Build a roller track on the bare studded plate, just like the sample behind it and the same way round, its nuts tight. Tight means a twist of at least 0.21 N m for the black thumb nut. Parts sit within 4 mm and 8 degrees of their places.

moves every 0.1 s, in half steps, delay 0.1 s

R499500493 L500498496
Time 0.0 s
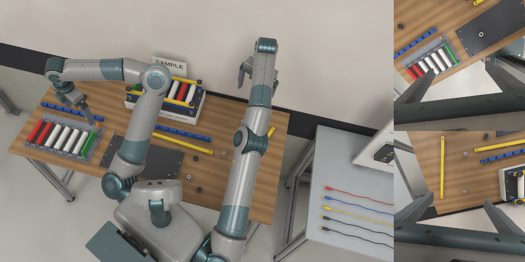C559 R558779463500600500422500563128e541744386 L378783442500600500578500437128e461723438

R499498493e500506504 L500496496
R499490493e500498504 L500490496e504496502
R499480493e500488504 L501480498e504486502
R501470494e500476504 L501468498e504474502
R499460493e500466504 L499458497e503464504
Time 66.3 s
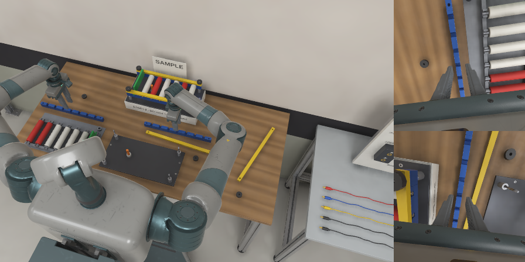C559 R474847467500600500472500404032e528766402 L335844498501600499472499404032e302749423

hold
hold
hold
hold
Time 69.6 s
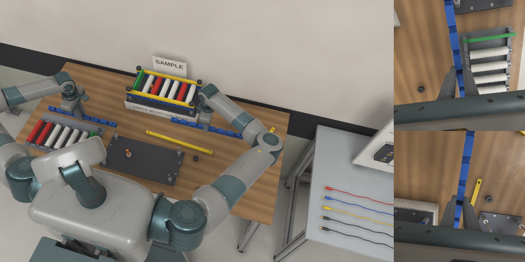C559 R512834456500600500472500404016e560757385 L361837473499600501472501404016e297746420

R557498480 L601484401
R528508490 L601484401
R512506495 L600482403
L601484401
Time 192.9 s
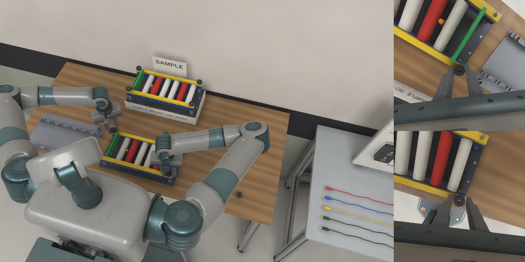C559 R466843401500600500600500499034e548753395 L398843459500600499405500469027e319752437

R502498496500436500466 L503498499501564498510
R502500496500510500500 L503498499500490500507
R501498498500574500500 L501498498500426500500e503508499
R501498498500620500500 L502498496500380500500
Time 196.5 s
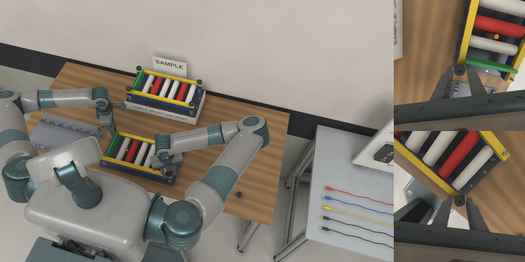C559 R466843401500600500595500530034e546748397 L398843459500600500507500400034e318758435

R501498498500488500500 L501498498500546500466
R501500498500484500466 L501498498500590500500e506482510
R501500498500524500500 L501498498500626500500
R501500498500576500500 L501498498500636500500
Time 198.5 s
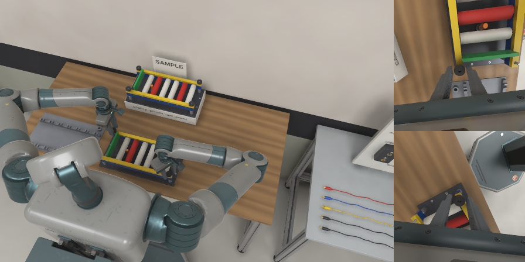C559 R466843401500600500419500441036e548781380 L398843459500600499484500401034e318756436

R501500498500380500500 L501498498500510500500
R501500498500366500500 L501498498500576500500e506482510
R501498498500362500500 L501498498502620501500
R502498496500362500500 L501498498502634501500
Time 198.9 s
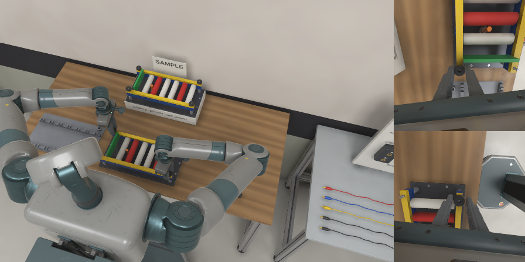C559 R466843401500600500472500404034e549774384 L398843459501600499476499403027e318757435

R502498496500362500500 L501498498502638501500
R501498498499362502500 L501498498501638498500
R501498498499362502500 L501498498501640498500
R501498498500362500500 L501498498501634498500e504476509
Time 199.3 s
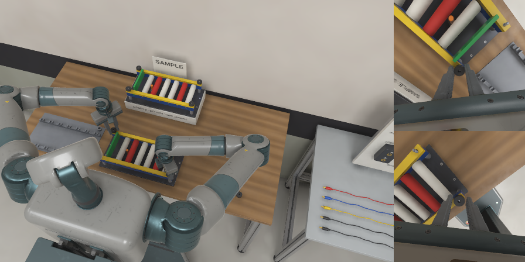C559 R466843401500600500551500414034e549765389 L398843458500600500413500451027e319753437

R502498496500362500500 L501498498501606498500
R501498498500362500500 L503498499501562498510
R501498498500362500500e488440528 L503498499500490500507
R501498498500366500500 L501498498500426500500
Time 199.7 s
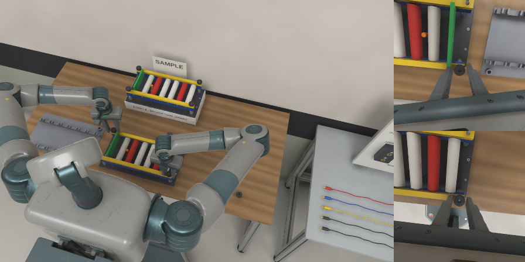C559 R466843401500600500598500479034e548756393 L398843459500600500400500505036e319750438

R501498498499394502500 L499498497500382500500
R502498496499436502466 L499498497500366500500
R502498496499510502500 L499498497500362500500
R501498498500576500500 L501498498500360500500
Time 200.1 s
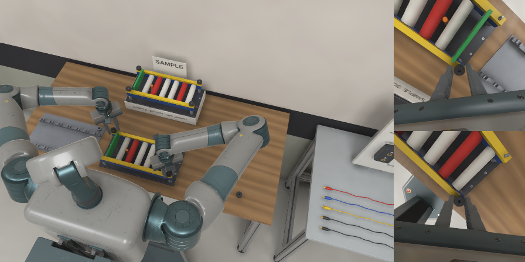C559 R466843401500600500594500535027e546748397 L398843459501600499418500443034e319752437

R501498498500620500500 L501498498499360502500
R499498497500636500500 L502496496499366502500e504518497
R499498497500638500500 L502498496499396502500
R499498497500638500500 L502498496502438501466
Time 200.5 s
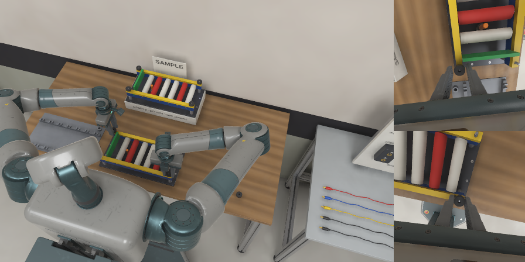C559 R466843401500600500595500470026e548754394 L398843459500600499484499401034e318756435

R499498497500638500500 L501498498502510501500
R499498497500638500500 L501498498500574500500
R499498497500638500500 L501498498500618500500
R499498497500638500500 L501498498500634500500e506478510
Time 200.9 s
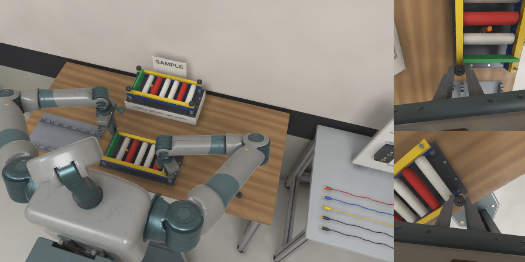C559 R466843401500600500543500410026e549764389 L398843459500600499476500403027e318757435

R499498497500638500500 L501498498501638498500
R499498497500638500500 L501498498501640498500
R499498497500638500500 L501498498501640498500
R499498497500632500500e496548473 L501498498503634499500
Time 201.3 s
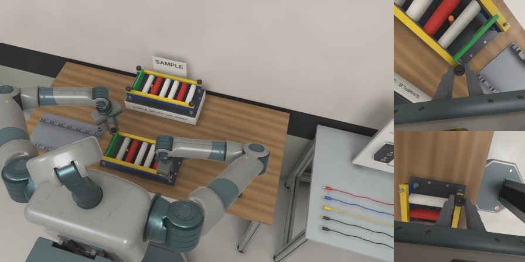C559 R466843401500600500464500407026e549773384 L398843459500600499413500451027e319753437

R499498497500606500500 L503498499501604498500
R499498497500564500510 L503498499501562498510
R499498497500490500508 L503498499500490500507e503496504
R499498497500424500500 L501498498500426500500e503508499
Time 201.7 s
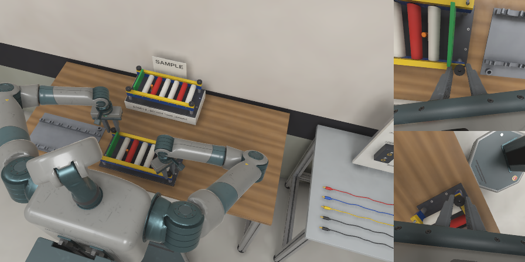C559 R466843401500600500419500441026e548780380 L398843459500600499400500505037e319751438

R499498497500380500500 L499498497500382500500
R499498497500366500500 L499498497500366500500
R501498498500362500500 L499498497500362500500
R501498498502362501500 L501498498500362500500e500518496
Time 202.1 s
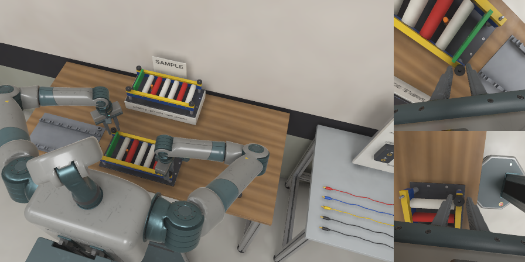C559 R466843401500600500472500404034e549774384 L398843459500600499418500443034e319753437

R504498497500362500500 L501498498500362500500
R502498496500362500500 L501498498500366500500
R502498496500362500500 L502498496499394502500
R501498498499370502500 L499498497499428502500
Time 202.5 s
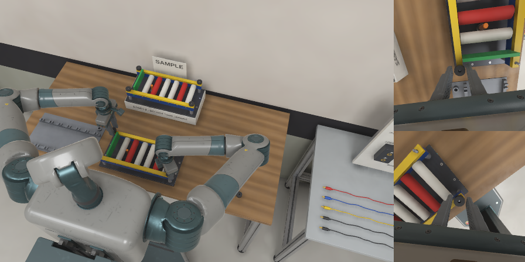C559 R466843401500600500551500414034e549765389 L398843459501600500484500401034e318756436

R501498498499408502500 L501498498499464502500
R501498498500452500500
hold
hold
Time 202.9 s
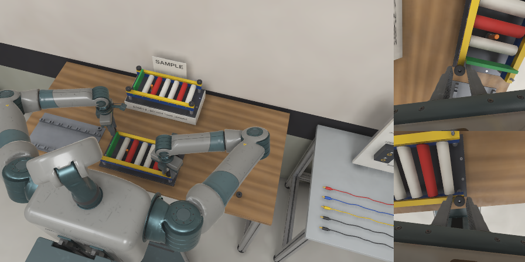C559 R466843401500600500587500450034e549758392 L398843459500600499507499400034e318758435

hold
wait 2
R501498498500454500500 L502498496503546499466
R501498498500408500500 L502498496503592499500
R501498498500372500500e489442526 L501498498503628499500e505474512
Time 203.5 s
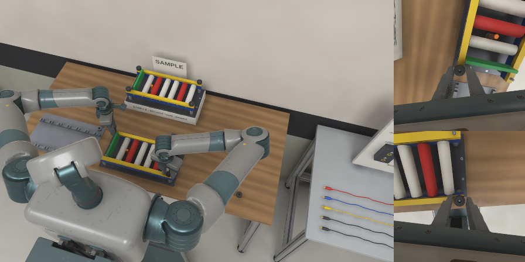C559 R466843401500600500589500454034e548758392 L398843459500600499502499400027e318758435

R501498498499370502500 L501498498500636500500
R501498498499396502500 L501496498500638500500
R501498498499436502466 L501496498500638500500
R502500496500510500500 L501496498501638498500
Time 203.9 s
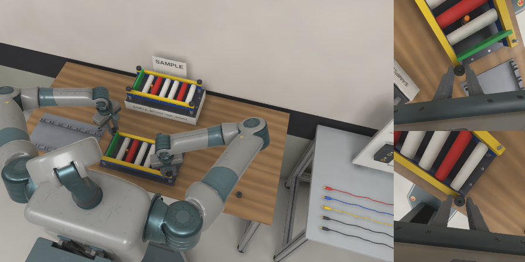C559 R466843401500600500597500525034e546749397 L398843459500600500432500427026e319753437

R502498496500574500500 L501496498501632498500
R499498497500620500500 L503496499501604498500
R499498497500636500500 L503496499501564498510
R499498497500638500500 L503496499501492498508
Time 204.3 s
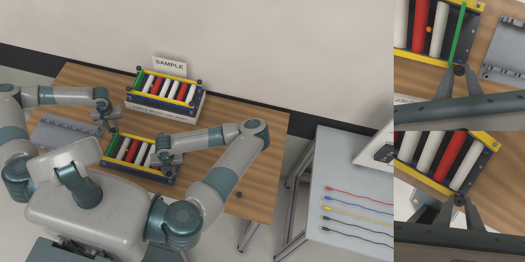C559 R466843401500600500600500500027e547752395 L398843458500600499400500495026e319751438

R499498497500638500500 L501498498500426500500e503508499
R499498497500638500500 L499498497500380500500
R499498497500638500500 L499498497500364500500
R499498497500638500500 L499498497500362500500
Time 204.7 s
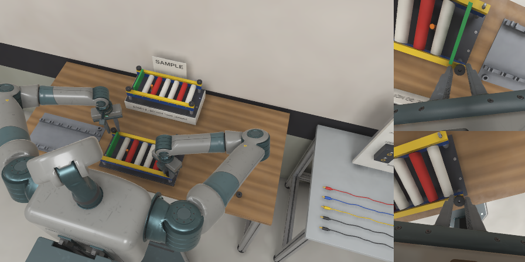C559 R466843401500600500569500427027e549761390 L398843459500600499404500471034e319752437

R499498497500638500500 L499498497500362500500e503522495
R499498497500638500500 L499498497499362502500
R499498497500638500500 L501498498499368502500
R499498497500638500500 L502500496499396502500
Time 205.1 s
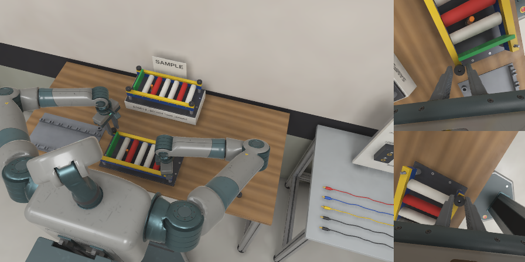C559 R466843401500600500494500400027e549771385 L398843459501600500456500410034e318755436

R499498497500634500500e497548471 L501498498500436500466
R499498497500606500500 L502498496502508501500
R499498497500564500510 L501498498503574499500e507486508
R499498497500490500507 L501498498502620501500
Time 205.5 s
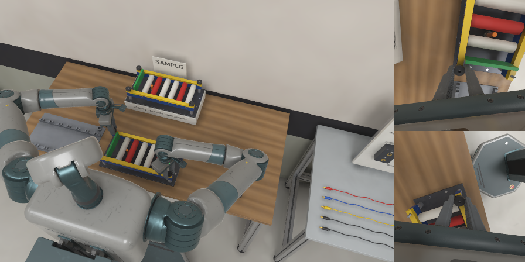C559 R466843401500600500426500433027e548779381 L398843459500600499499499400026e318758435

R502498496500426500500 L501498498501636498500
R503500499500380500500 L501498498500638500500
R503498499500366500500 L501498498500638500500e506478510
R501498498500362500500 L501498498501638498500
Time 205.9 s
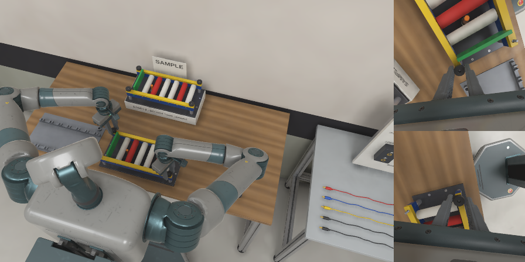C559 R466843401500600500444500417034e549776382 L398843459500600500432500427026e319754436

R501498498499362502500 L501498498501634498500
R501498498499362502500 L501498498501606498500
R501498498499362502500 L503498499501564498510
R501498498502362501500e498438530 L503498499501490498508
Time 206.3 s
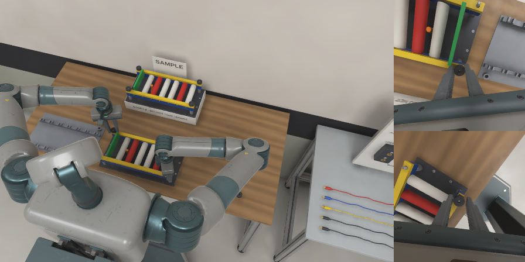C559 R466843401500600500523500403034e549767387 L398843458500600500400500495026e319751438

R500498496502362501500 L501496498500424500500
R500498496502362501500 L499496497500380500500e500516496
R500498496500362500500 L499498497500366500500
R501498498500362500500 L501498498500362500500
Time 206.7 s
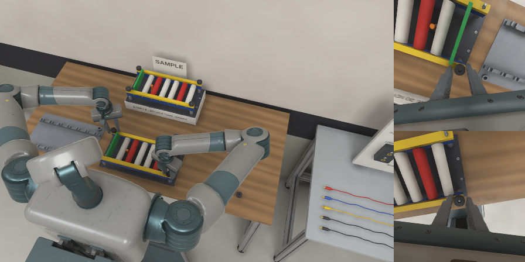C559 R466843401500600500587500450034e549757392 L398843459500600500405500470034e319752437

R503498499500366500500 L501498498500362500500
R501498498500394500500 L501498498499362502500e502518496
R501498498500436500466 L501498498500368500500
R499498497500510500500 L502498496499394502500
